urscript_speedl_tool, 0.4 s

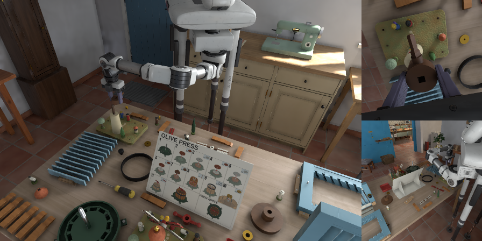R -330 723 1023, 1 100 1, 91 0 -42, 48. Base. Camera 972, 1 64 77, 100 -2 0

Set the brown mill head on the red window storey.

speedl(in_tool([-0.009, -0.054, -0.001, 0.00, 0.01, 0.05]), a=5)
rq_move(156)
set_base([0.000, 0.000, 0.000])
